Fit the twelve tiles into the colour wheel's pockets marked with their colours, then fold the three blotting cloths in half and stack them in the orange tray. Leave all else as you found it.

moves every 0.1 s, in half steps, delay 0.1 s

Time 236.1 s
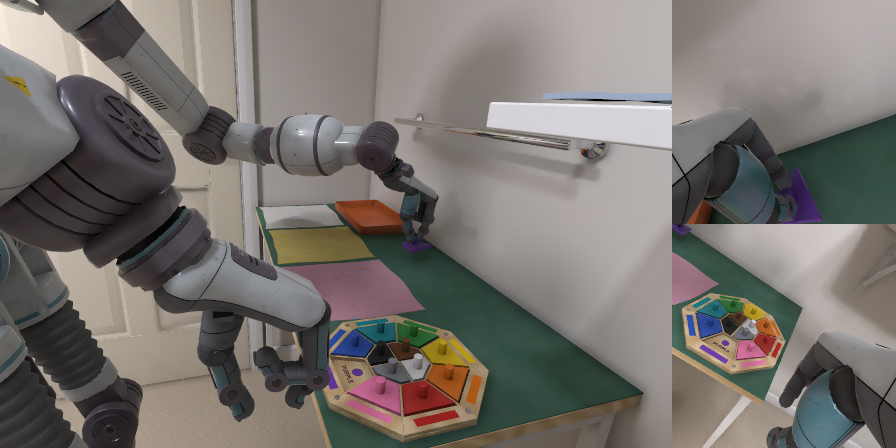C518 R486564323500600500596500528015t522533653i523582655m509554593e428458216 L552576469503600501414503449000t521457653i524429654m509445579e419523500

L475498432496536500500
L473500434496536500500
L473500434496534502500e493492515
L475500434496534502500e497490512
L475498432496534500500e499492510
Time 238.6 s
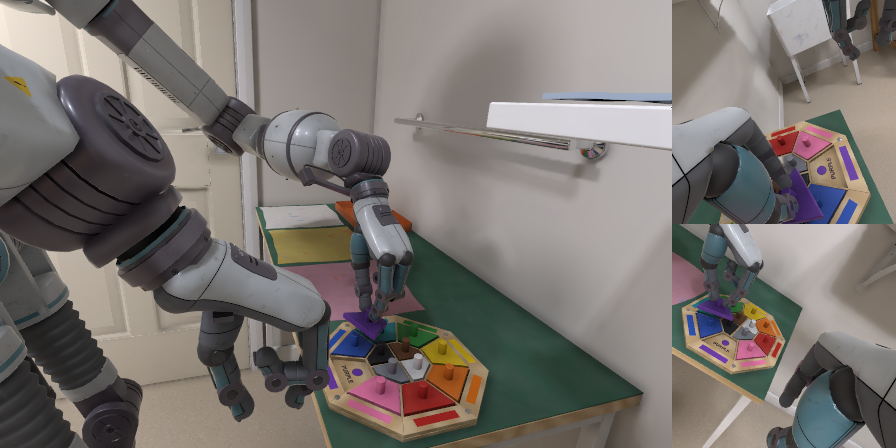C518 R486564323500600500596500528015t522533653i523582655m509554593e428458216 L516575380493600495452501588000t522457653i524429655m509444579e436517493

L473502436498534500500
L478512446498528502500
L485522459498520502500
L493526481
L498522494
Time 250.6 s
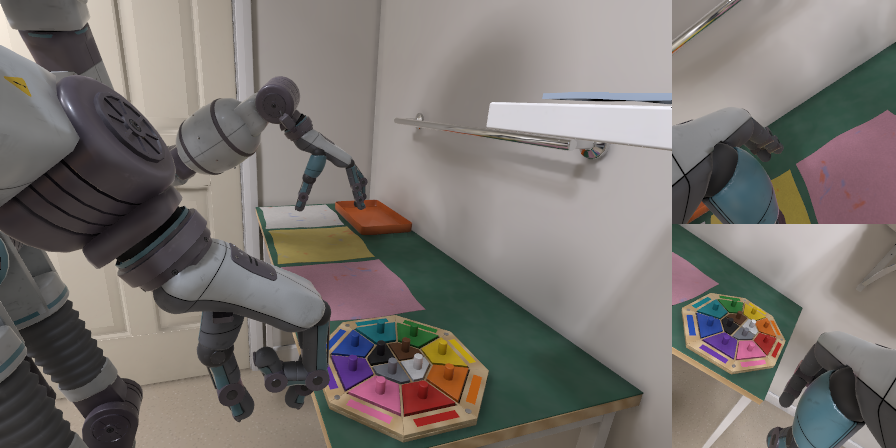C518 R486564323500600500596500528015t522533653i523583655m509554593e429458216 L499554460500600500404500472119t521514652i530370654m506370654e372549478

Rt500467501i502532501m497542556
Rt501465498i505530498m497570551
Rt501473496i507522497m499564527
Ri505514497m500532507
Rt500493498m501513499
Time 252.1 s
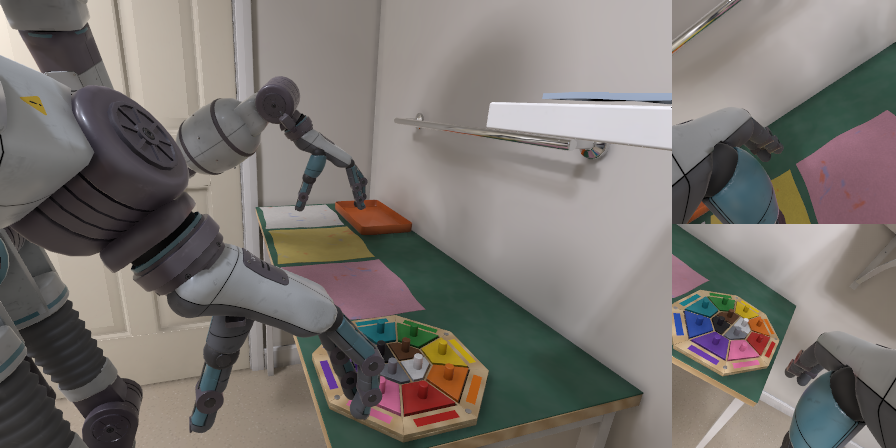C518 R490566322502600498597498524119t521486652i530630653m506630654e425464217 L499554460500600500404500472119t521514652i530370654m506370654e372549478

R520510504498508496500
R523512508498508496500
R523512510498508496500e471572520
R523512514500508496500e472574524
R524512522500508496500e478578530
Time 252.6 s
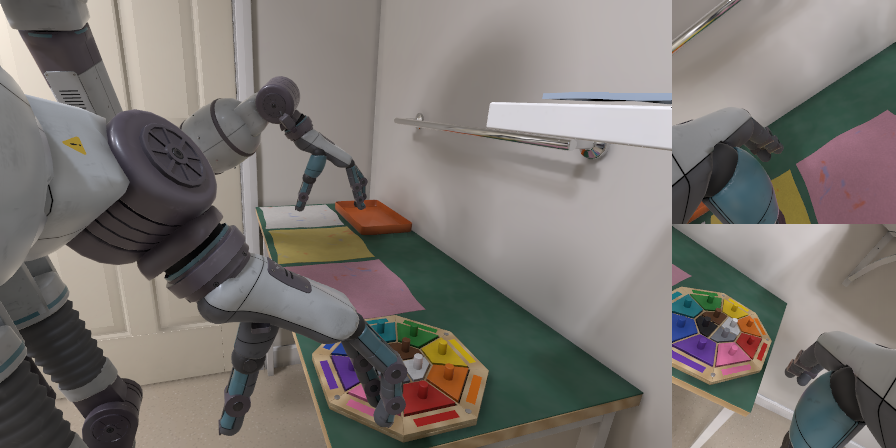C518 R496568323505600496599496517119t521486652i530630653m506630654e419479220 L499554460500600500404500472119t521514652i530370654m506370654e372549478

R524514528498508498500e487584537
R527512536498508498500e489588543
R523512544500506500500e492590551
R526508552500504500500e498588556
R525508560502504502500e505588564
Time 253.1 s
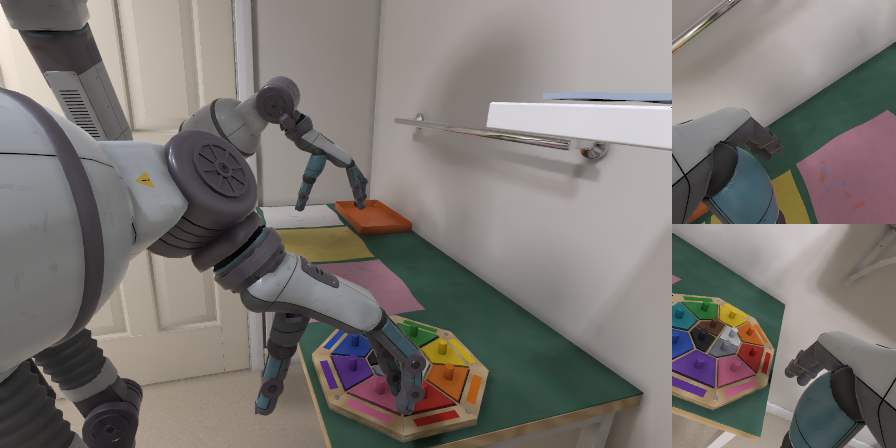C518 R502572332505600495599495510119t521486652i530630653m506630654e415502230 L499555460500600501404500472119t521514652i530370654m506370654e372549478

R525504568e511586569
R522502575502500502500e516582575
R524494580502498502500e522578581
R524490584502496502500e526572584
R521488589502496502500e531566586
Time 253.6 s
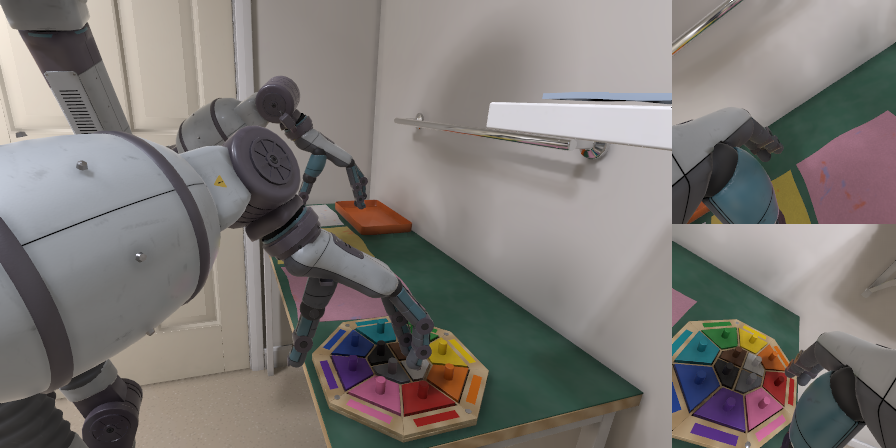C518 R508572352503600497600497509119t521486652i530630653m506630654e419524250 L499554460500600501404500472119t521514652i530370654m506370654e372549478

R519482591502494502500e535558588
R519476593502492502500e537552589
R517474591502492502500e537546589
R513470589502492502500e537538585
R511468585502492502500e536530581
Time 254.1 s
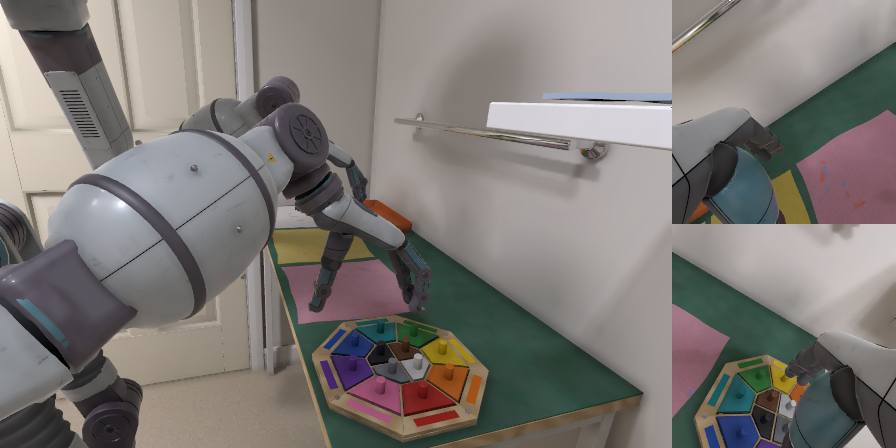C518 R513566376501600498599499515119t521486652i530630653m506630654e428539273 L499554460500600501404500472119t521514652i530370654m506370654e372549478

R508466582502490502500e536524577
R506468576502490500500e532520574
R505468570502492500500e529516568
R503468562502492500500e529512560
R502470552500492500500e524508552
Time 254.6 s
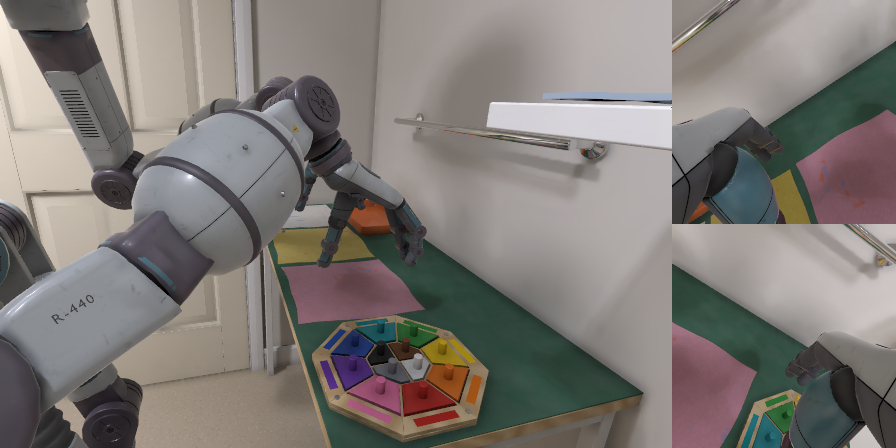C518 R515558396500600500597500523119t521486652i530630653m506630654e437546294 L499554460500600501404500472119t521514652i530370654m506370654e372549478

R501478542500494500500
R501478536502494500500
R498486526
R499490516500498500500
R501494508
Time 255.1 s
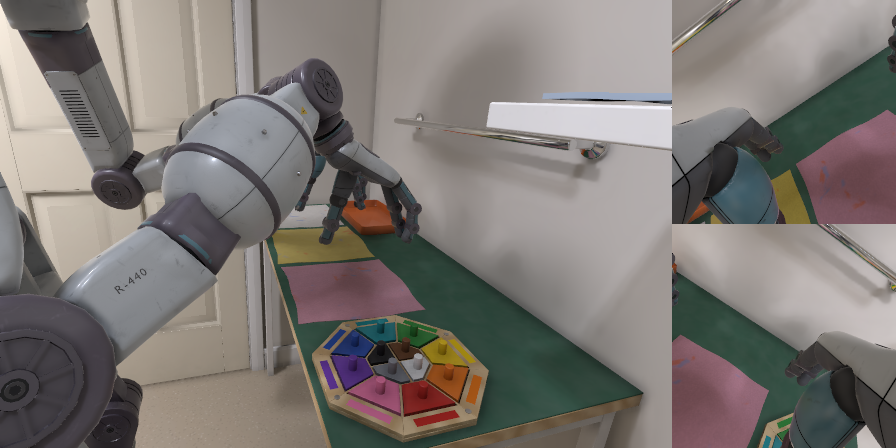C518 R515553406500600500596500528119t522486652i530630653m506630654e442547305 L499555460500600500404500472119t521514652i530370654m506370654e372549478

hold
R500500500
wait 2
R500504500t500503501i500494501m500496500 L500502500t500492501i500503501m500504500
R500508500t500506501i500490501m500492500 L500506500t500488501i500507501m500507500
R500514502t500509501i500488500m500490500 L502512498t500486501i500510501m500510500
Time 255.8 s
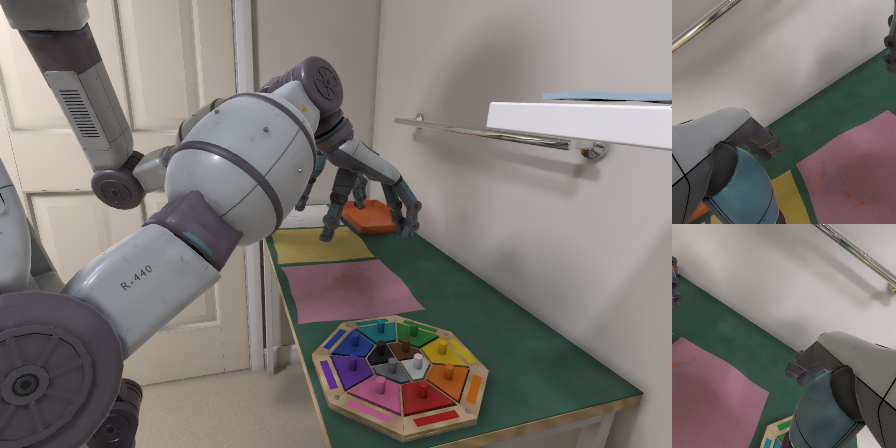C518 R515552406500600500596500528119t522487652i530628654m506629654e443547306 L499555460500600500404500472119t522512652i530371654m506371654e372549478

R500518502t500511500i500490500m500489500 L504518498t500488500i500510500m500511500
R500524504t500511500i500490500m500489500 L504524498t500489500i500510499m500511500
R500528504t500511500i500490500m500489500 L504526498t500489500i500510500m500511500
R500530504t500510500i500489500m500489500 L504526496t500489500i500510500m500511500
R500530504t500511500i500489500m500489500 L504524496498500498500t500489500i500510500m500511500
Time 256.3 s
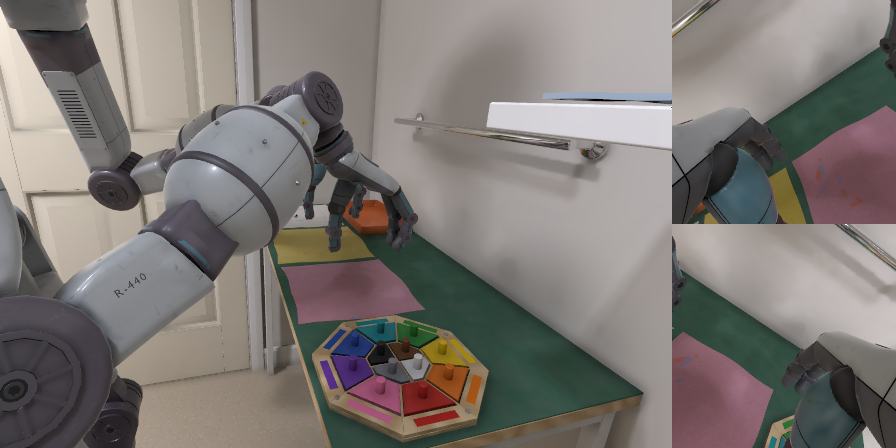C518 R515557407500600500596500528088t522503653i530610655m506612654e441548305 L500560460500600500404500472084t522492653i530388654m506387654e371549477

R500530504t500511500i500489500m500489500 L504526496t500489500i500511500m500511500
R500528504t500511500i500495500m500489500 L504526498i500511500m500511500
R500528504t500510500i500495500m500495500 L504526498t500499500i500505500m500505500
R502530504t500503500i500496500m500495500 L504526498t500499500i500505500m500505500
R500530504t500502500 L504528496t500501500i500501500m499500500
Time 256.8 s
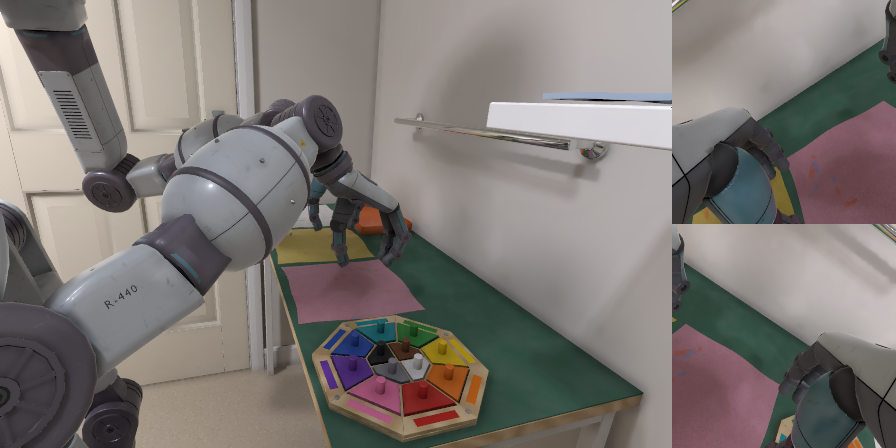C518 R515565408500600500596500528057t522519653i530597654m506596654e438549305 L501566459500600499404500472055t522479653i530403655m506403654e369550475

R500528504t500499500i500499500m500499500 L504526496t500496500i500504500m500502500
R500530504t500505500i500497500m500499500 L504526498t500499500i500502500m500502500
R500530504t500502500i500499500 L504526498t500498500m500501500
R500528504502500500500t500503500i500498500 L504526498t500494499i500504499m500503499
R500528504t499500500i500501500 L502526498t499500500i500501500m500501500
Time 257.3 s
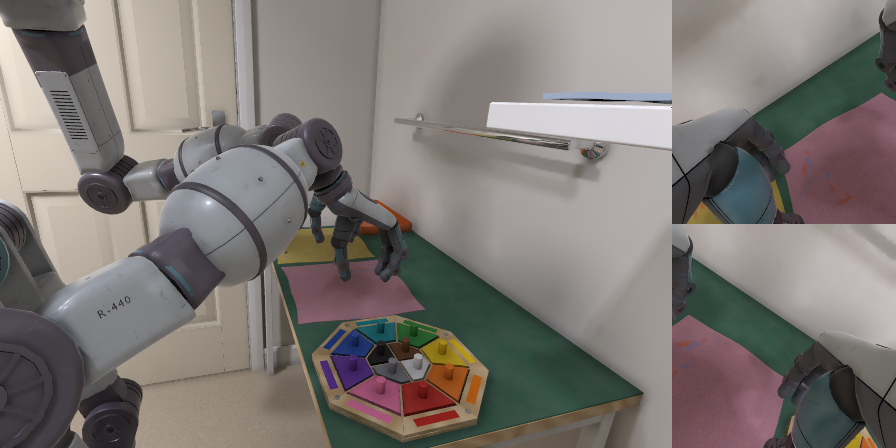C518 R515573409500600500596500528049t522523653i530592654m506594654e435549305 L502574458500600500404500472051t522477653i530407655m506406654e367551473

R500530504 L502528498i500499500
R500530504 L502526496
R500530502 L502526496t500501500
R498528502 L502526498
R498526502 L500524498
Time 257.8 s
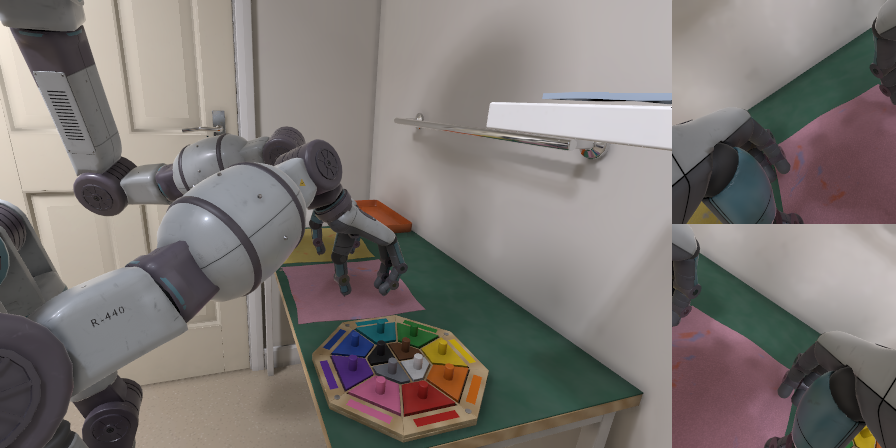C518 R516581410500600500596500528050t521523653i530593655m506593654e433550305 L503580457500600500404500472050t521477653i530407654m506407654e366551472

R498522502e500498494 L500520498
R500516500e502498494 L500514498
R502510500 L502508498
hold
R500500500 L500500500
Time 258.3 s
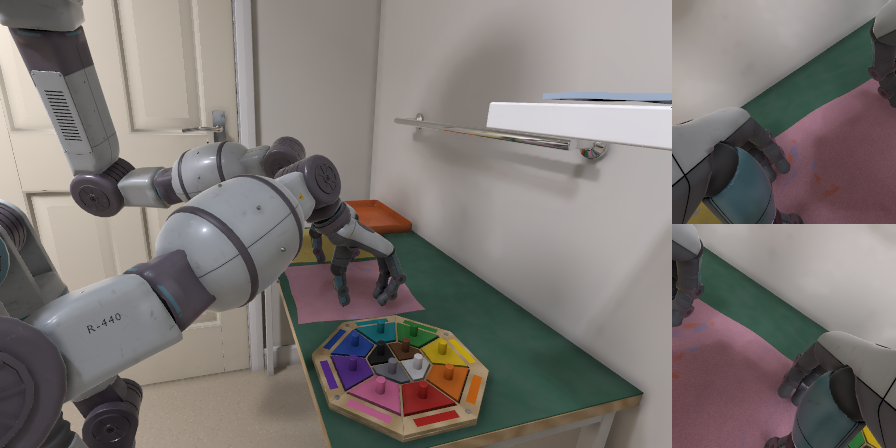C518 R515586411500600500596500528050t521523653i530593655m506593654e432550304 L503585457500600500404500472050t521477653i530407654m506407654e365552471

hold
hold
hold
R500502500 L500504500
R500506500 L500506500
R500508500 L500508500
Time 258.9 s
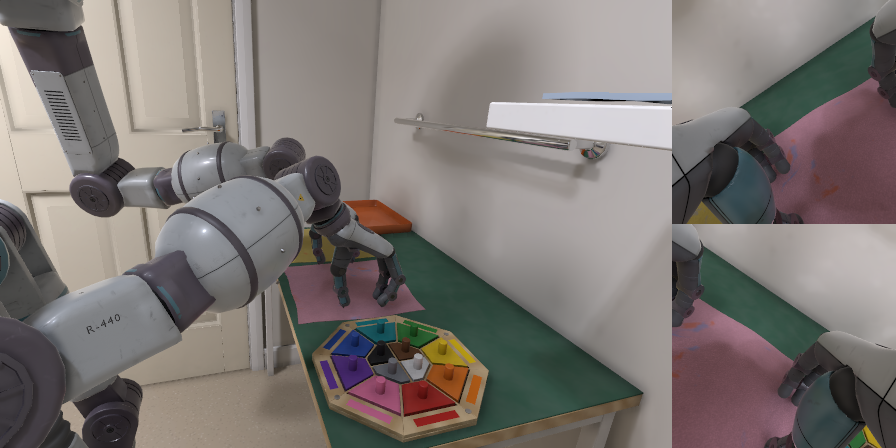C518 R515587411500600500596500528050t521523653i530593655m506593654e432550304 L503586457500600500404500472050t521477653i530407654m506407654e365552470

R500506500 L500506500
R500506500 L500506500
R500506500 L500506500
R500506500 L500508500
R500506500 L500508500
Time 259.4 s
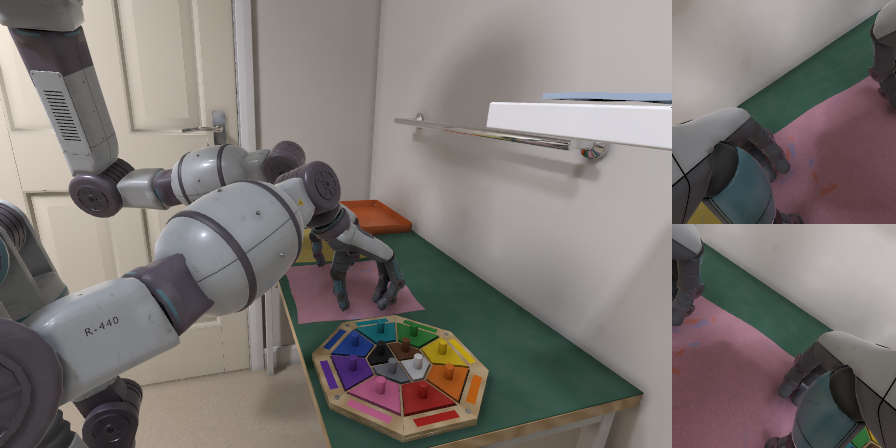C518 R515589411500600500596500528050t521523653i530593655m506593654e431551304 L503587457500600500404500472050t521477653i530407654m506407654e365552470

R500506500 L500508500
R500506500 L500506500
R500506500 L500506500
R500506500 L500506500
R500508500 L500508500
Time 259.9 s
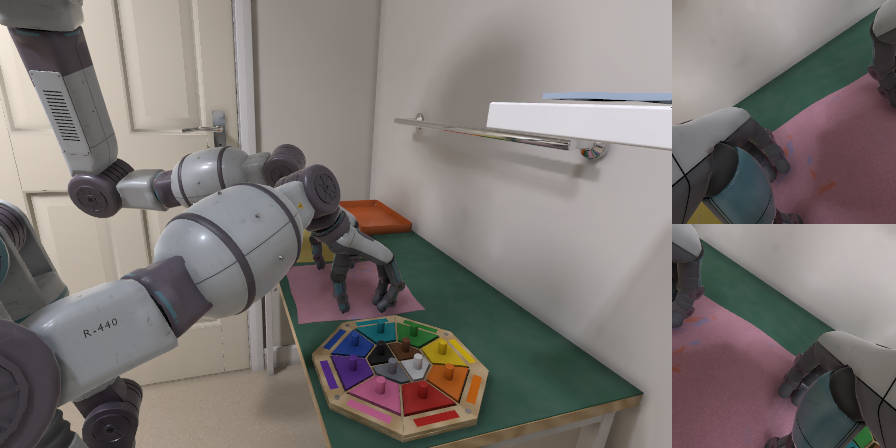C518 R515590411500600501596500528050t521523653i530593654m506593654e431551304 L503589457500600500404500472050t521477653i530407654m506407654e365552470

L500508500
Rt501500500m499500501 L500508500
R500506500
Ri501501500m499501501 Lm500499501
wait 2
Rt501501500m501500500 Lt500498500i500502500m500502500
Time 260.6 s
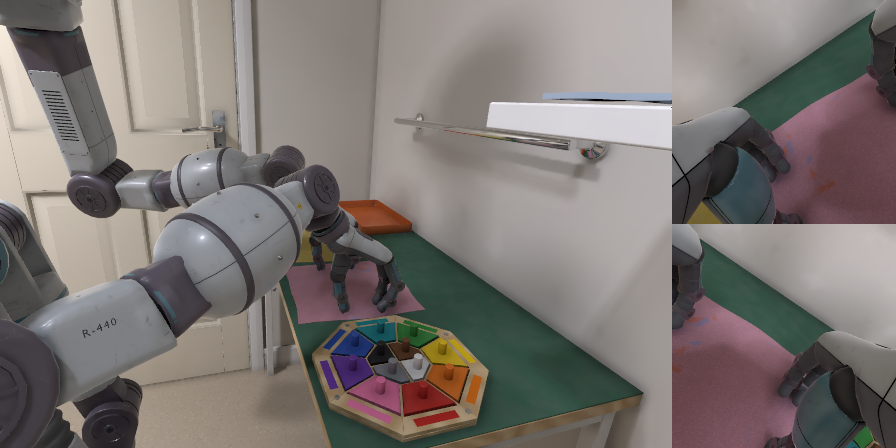C518 R515590411501600501596499528050t521523653i530594654m506593654e431551304 L503590457501600500404501472050t521477653i530407654m506407654e364552470

Rt501506500i499497500m500498500 L500506500t501495500i500503500m500501500
Rt501511498i499493499m500497499 Lt501489499i500506500m500503500
R500504500t501515498i499491499m500495499 L500504500t501484498i500509499m500505500
Rt501518496i500488498m500492499 Lt502479496i500513498m500508499
Rm500493499 L498504500i500511498m500508499
Rt501511497i500490498m500493499 Lt500497499i500504499
R500500500500500500500t499488504i500505502m500501502 L500500500500500500500t498514503i500494502m500501501
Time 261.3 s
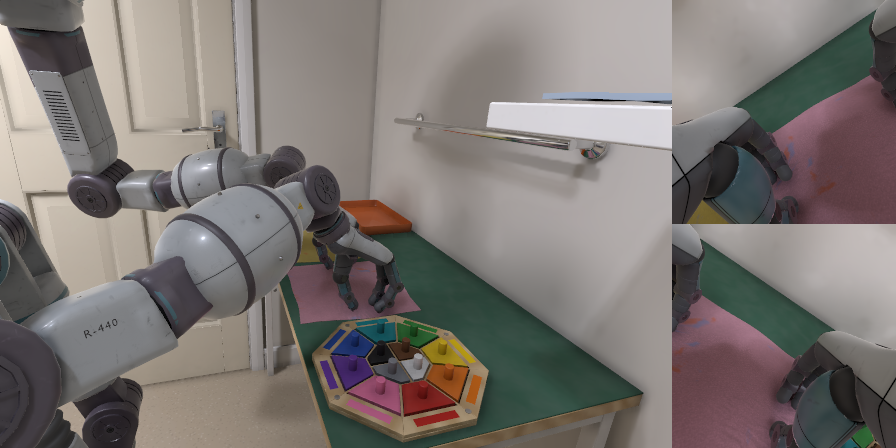C518 R516590411500600501596499528022t522542650i530582653m506587653e431551304 L503590457501600500404501472021t523457650i530420653m506412654e364552470

Rt499489504i500505502m500502501
Rt499497502i500499501m500500501
Rt501512497i500490498m500496499 Li500497500m500499501
Rt501515496i500489498m500494499 Li500498500
Rt499493501i500504501m500498501
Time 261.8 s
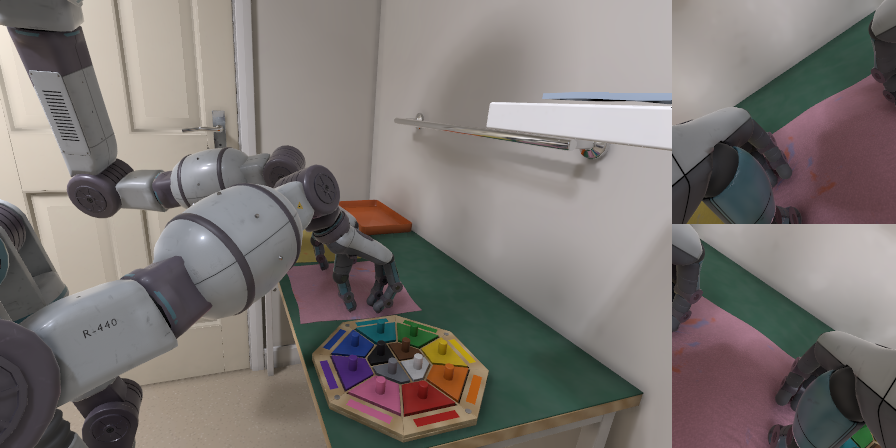C518 R516590411500600501596499528022t522540652i530579654m506585654e431551304 L503590457501600500404501472036t521470653i530415655m506414654e364552470

Rt499484503i500512502m500504501
Ri500511502 Lm500498501
Rm500506501
Rt500496500i500503500
Rm500503500
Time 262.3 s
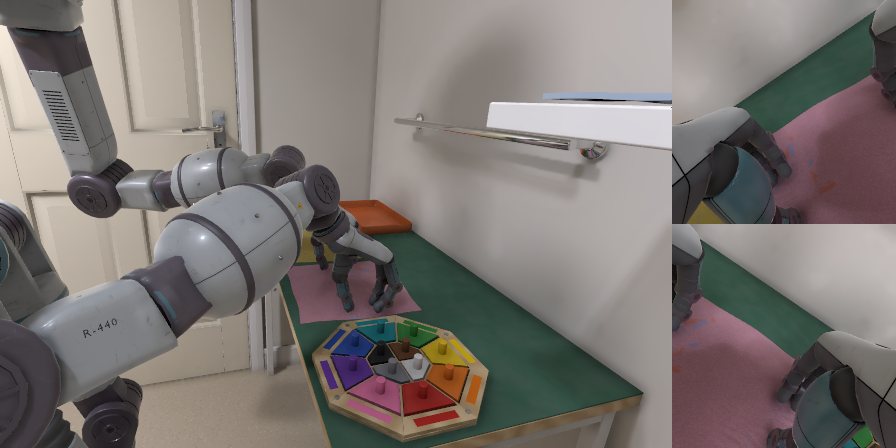C518 R516590411501600501596499528033t521532653i530585655m506586654e431551305 L503589457501600500404501472037t521471653i530413655m506414655e364552470

Rt500502500i500497500m500498500 Lm501500500
R500504500i500498500m500499500 L500504500t501496500i500502500m500502500
R500506500t501511498i500493498m500496499 L500506500t500501500i500499500m500501500
Rt502520495i500489497m500494498 Lt500500501i500501500m500499500
Rt502521495i500488497m500493498 L498508500m500499500
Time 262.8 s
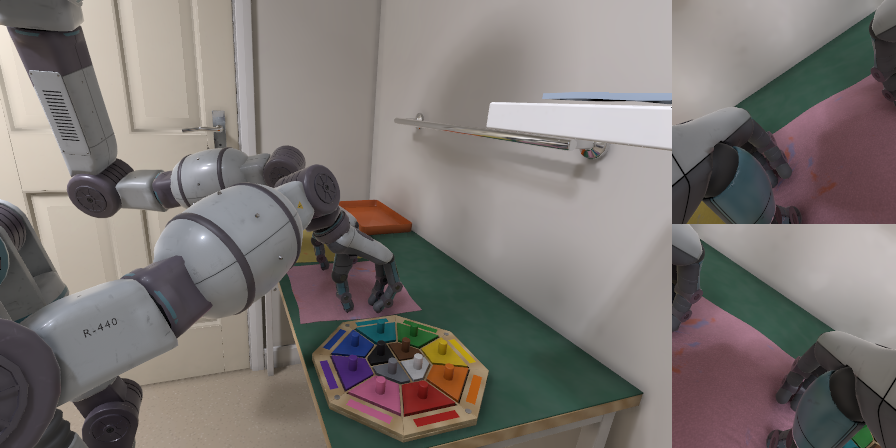C518 R515590411500600501596500528031t521532653i530583654m506585654e431551305 L503590457501600500404501472034t521469653i530414655m506415654e364552470

R500506500t501512497i500493499
Rt498486504i500508503m500501502
R500500500i500510503 L500500500t500502500
Rm500503503
Rt499492502i500507502
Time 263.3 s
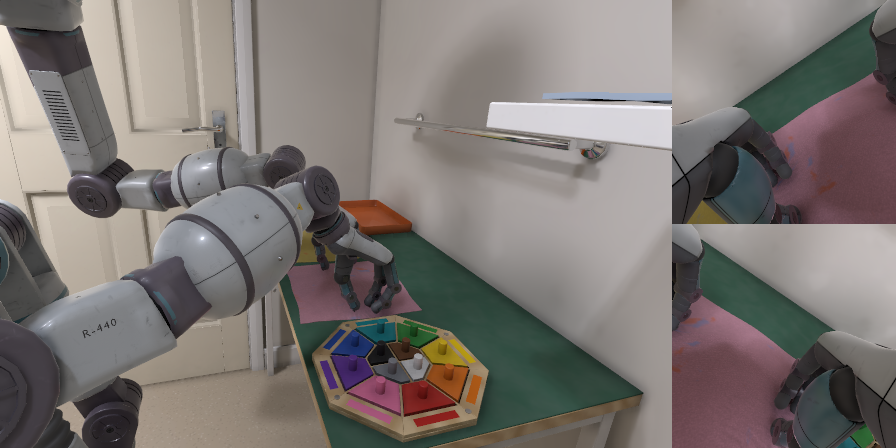C518 R515590411501600501596499528018t522541652i530577653m506581654e431551304 L503589457501600500404501472034t521469653i530414654m506414654e364552470

Rt500494501
Rt500494501i500504501m500503502
hold
Rm500504501
hold
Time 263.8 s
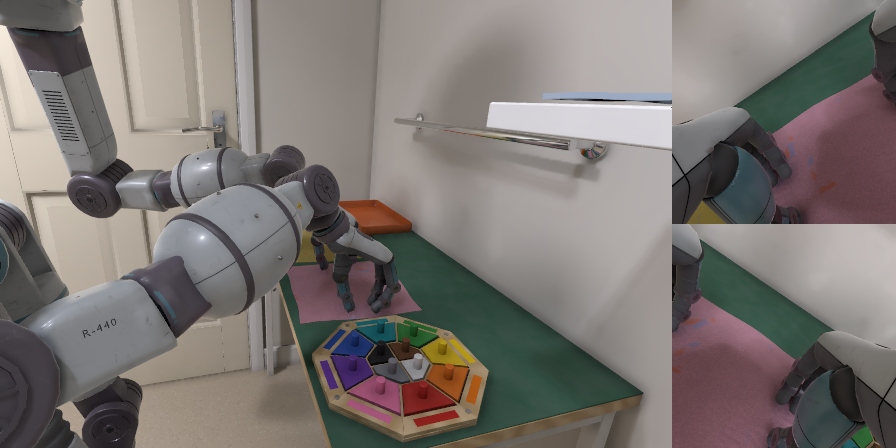C518 R516590411501600501596499528029t521533653i530583655m506581655e431551305 L503589457501600500404501472036t521470653i530414654m506414654e364552470

L502502500
Ri501501500 L502504500
Rm500503501 L500506500t500499500
L500508500
R500506500t500499501 Lt501499500
hold
Ri500499500m500503501 Lt501499500
hold
Rt500503500i499496500m500498500 Lt501497500i500502500m500502500
Rt500506500i499494500m500495500 L500506500t500494500i500505500m500505500
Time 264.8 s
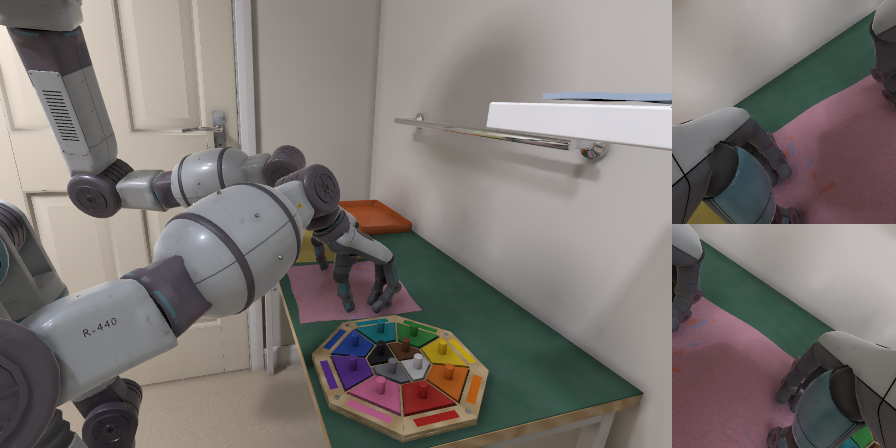C518 R515590411500600501596500528029t521534654i530583655m506583655e431551305 L503590457501600500404501472036t521470653i530414655m506414654e365552470

Rt500507500i500494500
R502506500t500508499i500493499m500494499 Li500505500m500505500
Rt500509499i500493500m500494500 Lt501493499i500505500m500505500
R506504502t500509499i500494500m500495500 Li500505500m500505500
Rt500509499i500495500m500495500 L504506502t501493500i500506500m500505500
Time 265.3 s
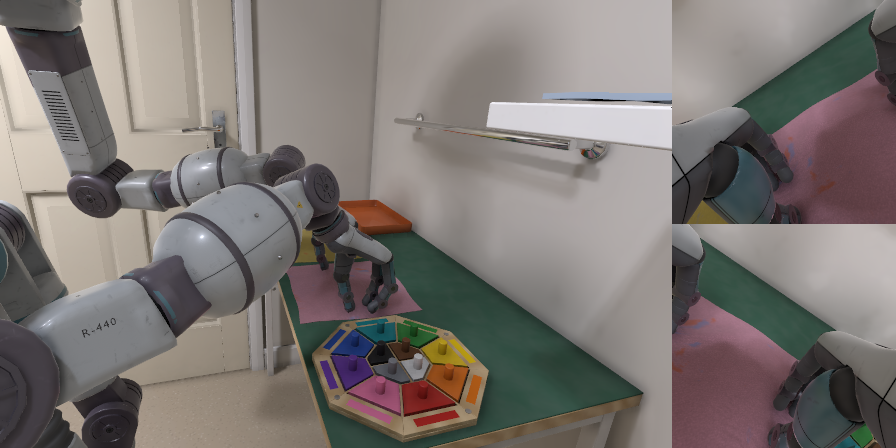C518 R515589411500600501596500528017t521537654i530573655m506575655e431551305 L503589457501600500404500472025t521467653i530421655m506421654e365552470

R504504500t501509499i500494500m500494500 Lt500496500i500506500m500505500
Rt501509499i500494500m500495500 Lt500496500i500506500m500505500
Rt501508499i500494500m500495500 L498508500t500494499i500507499m500505500
Rt500508499i500493499m500494500 Lt500494500i500508499m500505500
R502506500t500507499m500494500 L498508500t500494500i500509499m500505500
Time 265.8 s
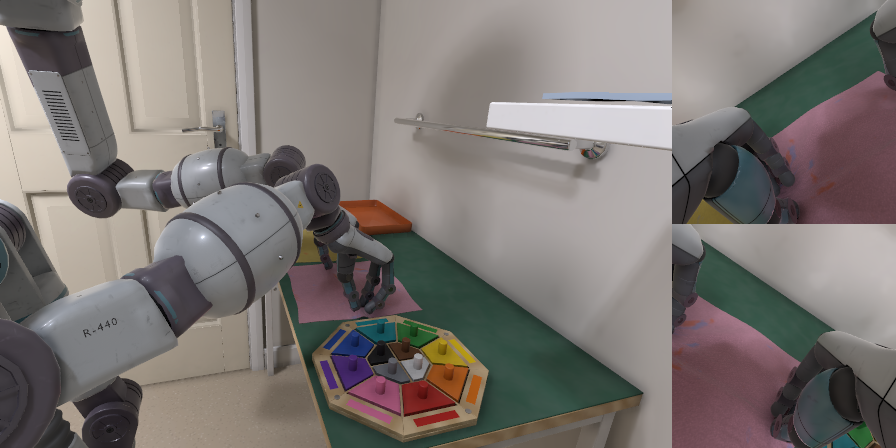C518 R515590411500600501596500528000t521546654i530565655m506568655e431551305 L504589457502600500404501472013t521461653i530426656m506429655e365552470

Rt500507499m500494499 Lt500499500i500509499m500505500
Rt500508499m500500499 Li500509499m500505500
Rt501510497i499493497m500496498 Li500504499m500505500
Rt502519493i499486495m501493497 Lm500505500
R502506500t503527489i499480492m501491496 Lt500489498i499510497m500502499
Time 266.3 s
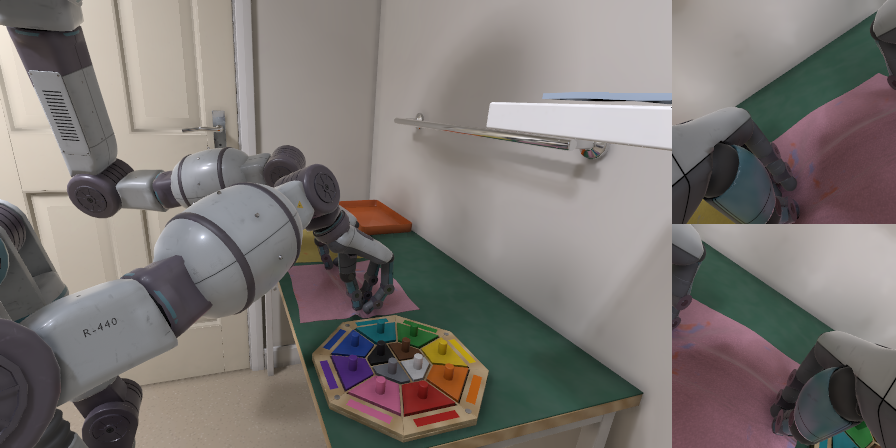C518 R515590411500600501596500528000t521550654i530563655m506563654e431551305 L504589457502600500404501472007t522461654i530431656m506437655e365552469

Rt504527488m501493496 Lt501479494i499517494m500503497
R504504500 L498506500t503471490i499524491m501506496
Rt505527489i503480492 L500504500t503478491
L500506500
hold
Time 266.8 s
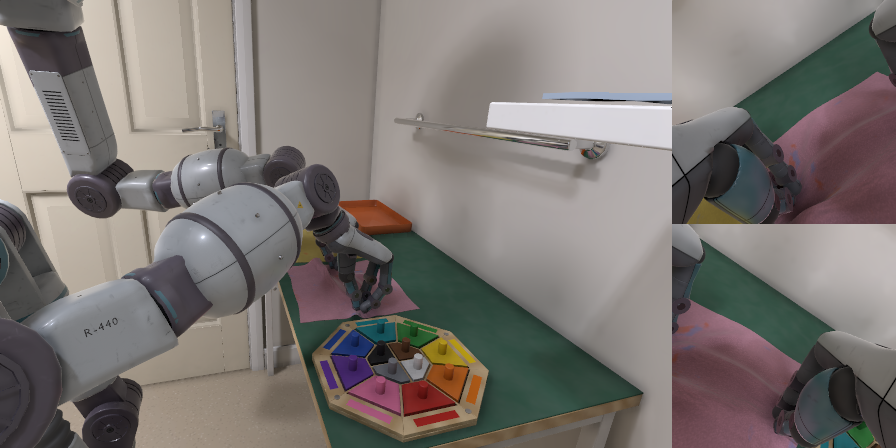C518 R515590411500600501596500528000t520551653i530561654m507560653e431551305 L504590457501600500404501472000t522448651i535441654m507441652e364552470

L500506498i494512494
Ri495485493 Lm500505498
Rt504526489
L498508500i495513494
Lt503481493
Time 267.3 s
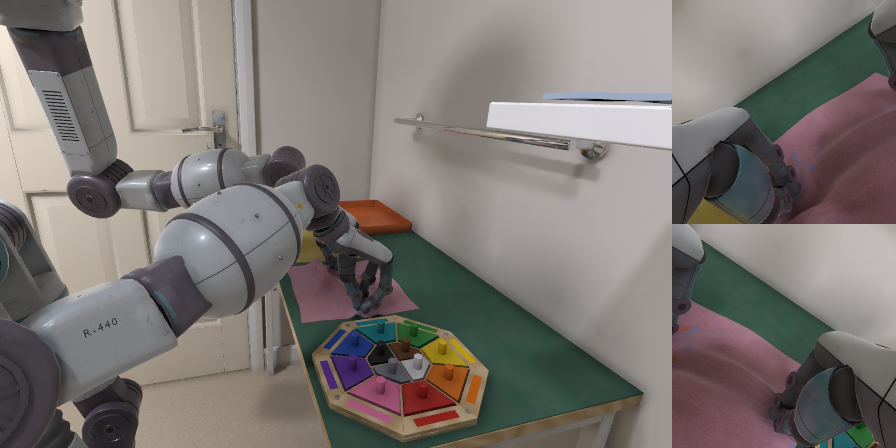C518 R515590411500600501596500528000t520552653i533558653m507560653e431551305 L504590457501600500404501472000t521448651i534441653m507441653e364552469

Li494513494
L500508498
Li495513494m500506497
Lt506480492i500517493
hold
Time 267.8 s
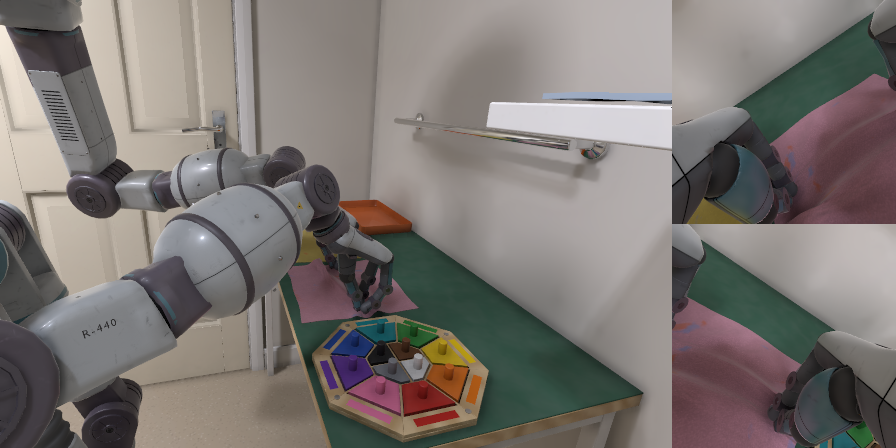C518 R515590411500600501596499528000t520552653i533558653m507560653e431551305 L504590457501600500404501472000t519448651i532441654m506440653e364552469

Li496515493
Rm500494497
L498506502
hold
hold
L500508500
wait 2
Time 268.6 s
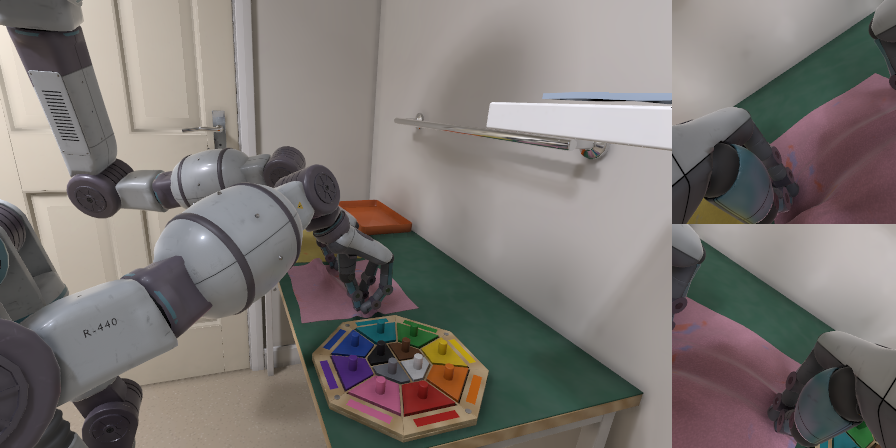C518 R515590411500600501596500528000t519552653i533558653m506560653e431551305 L504590457501600500404501472000t519447651i531441654m506441653e364552469

hold
hold
hold
hold
hold
hold
hold
hold
hold
L500506500
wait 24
R502502500
R502500500 L498504500
R502496500 L498500502
R502492500 L500494502
R502486500 L500490500
R500484500 L500486500
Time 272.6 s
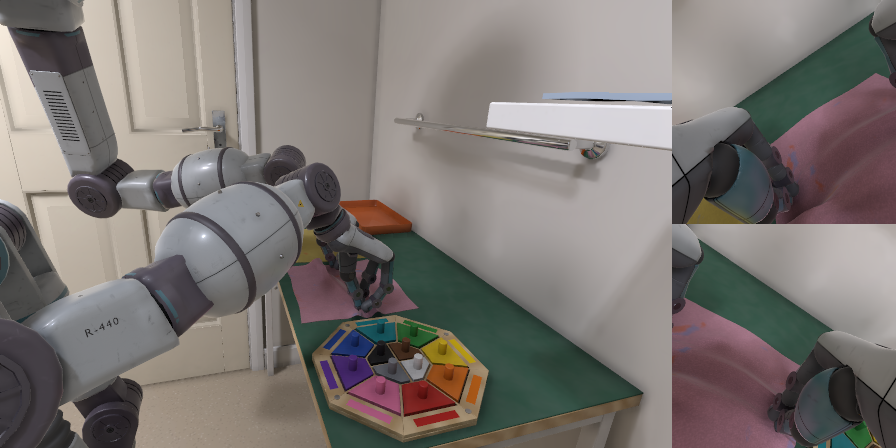C518 R516589411500600501596500528000t519552653i533558653m506560653e431551305 L504589457501600500404501472000t519447651i531441654m506440653e364552470

R500486500 L500486500500500502500
R500488500t502500500i497506501m500504501 L500486500
R500488500498500500500t501499500i498507501m499505502 L500488500t504488495i499507495m500501498
R498490500i499505501 L500490500t503494498i499503498m500499500
R498492500t501501499i500501500m500501501 L502492500t502498499i500500499m500498500
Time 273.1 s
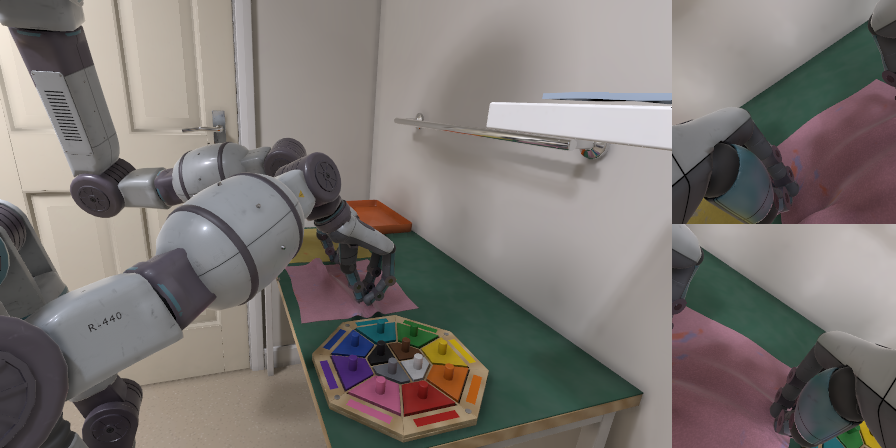C518 R516585411501600500596499528000t519551653i531564655m505564654e432551305 L503585457500600500404500472000t519447651i531439654m505439653e366552470

Rt501503499i500498499 L500496500t501505501i500498501m500497501
Rt502506498i499496498m500498499 L500498500t501505501i500498500
Rt501503499i500498499m500499499 Lt501505501
R500500500
Lt501497499i500502500m500501500
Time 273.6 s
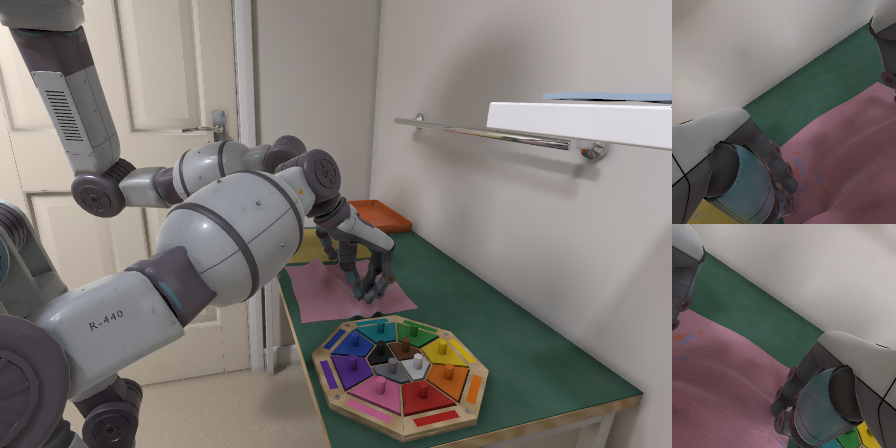C518 R516584411501600500596500528000t519552652i531565654m505564654e432550305 L504584457500600500404500472000t519451652i531436654m505436654e366552470

Rt501502500i500499500 Lt502492497i499505498m500502499
Rt501492502i501509502m500509502 Lt501502500i500495501m500492501
Rt501478502i502526502m499527502 Lt500525503i502474503m500475502
Rt501464501i500538501m500532501 Lt501533503i502459502m500460502
Rt501471500i498526499m501530499 Lt500534501i499472500m500470500
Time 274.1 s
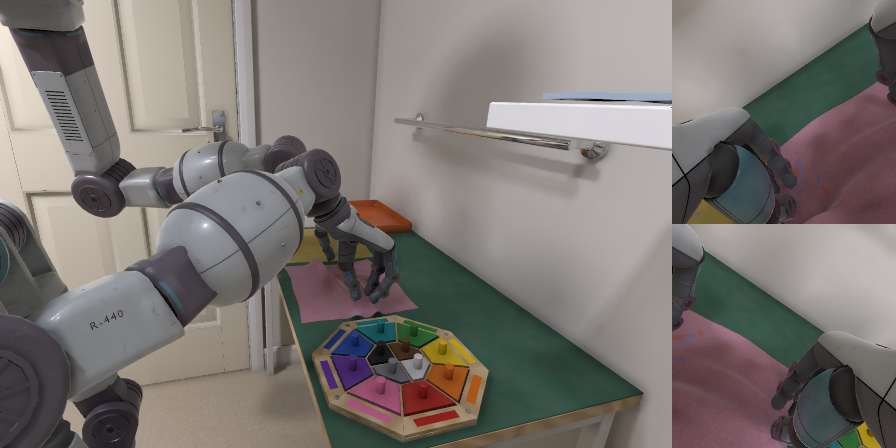C518 R516584411501600500596500528022t520539654i533581657m505581656e432550305 L504584457500600500404500472021t520462653i532422657m505421656e366552470

Rt500478499i498516498 Li498482498m501483499
Rt501490499i498505498 Lt500510499
Rt500496499 Lm500498499
Lt501500500i499499499m500499499
Ri500501500
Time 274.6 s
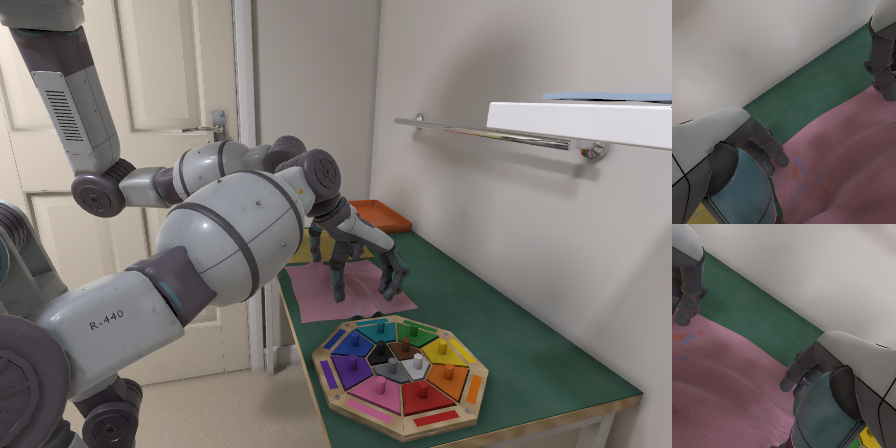C518 R516584411500600500596500528071t521512653i530604654m506604655e432550305 L504584457500600500404500472073t521489653i530396655m506396654e366552470

hold
L498500498
hold
L496498498
R498498500
L496498500
hold
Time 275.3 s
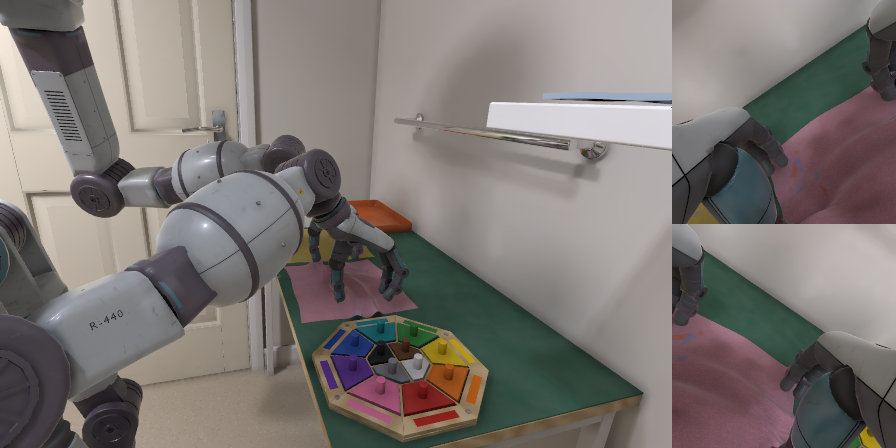C518 R516584411500600500596500528072t521512653i530604654m506604655e432550305 L503584457500600500404500472072t521488653i530396654m506396654e365552470

L496498498
hold
R500498500 L496498498
hold
R498498500 L496498498
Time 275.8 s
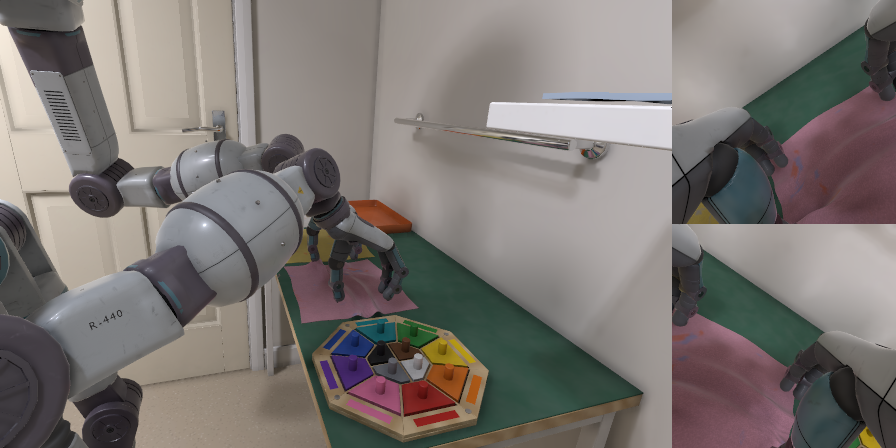C518 R515583411500600500596500528072t521512653i530604654m506604655e432551305 L502584456500600500404500472072t521488653i530396654m506396654e365552470

hold
L498498498
R500498500502500500500 L498498498
L496498498
hold
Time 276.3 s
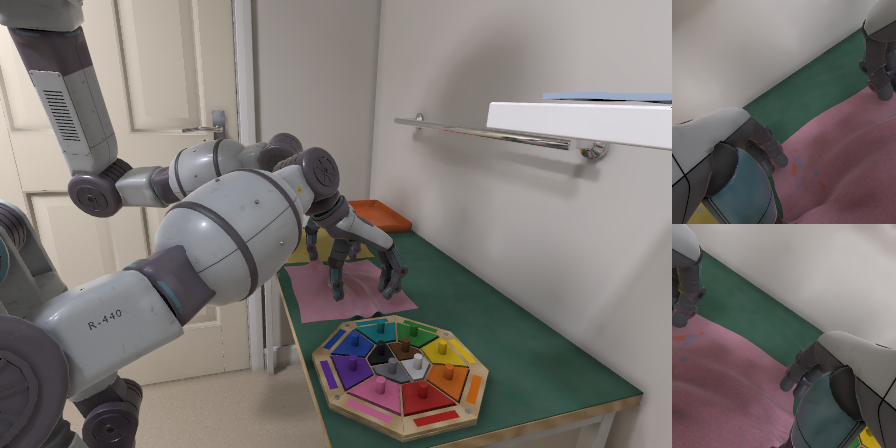C518 R515583411501600500596499528072t521512653i530604654m506604655e432551305 L501583456500600500404500472072t521488653i530396654m506396654e364552470

L498500500
hold
R500504500 L500504500
R500508500 L500508500
R498512500 L500512500
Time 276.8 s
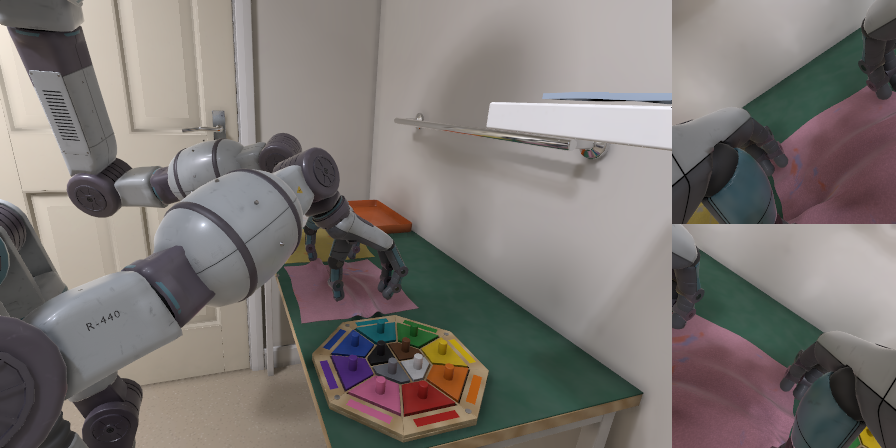C518 R515583411501600501596499528072t521512653i530604654m506604655e432551305 L501583456500600500404500472072t521488653i530396654m506396654e364552470

R498514500 L500514500
R500516500 L498518500
R500518500 L498518500
R500514500 L500514500
R500510500 L502508500
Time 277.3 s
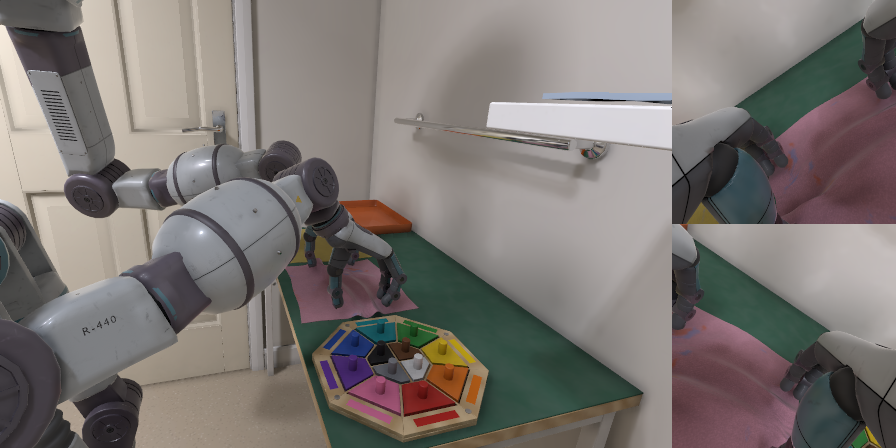C518 R515588411500600501596499528072t521512653i530604654m506604655e431551305 L501588456500600500404500472072t521488653i530396654m506396654e363552469

L500504500
L500502500
hold
hold
R500502498
R500504500 L500502500
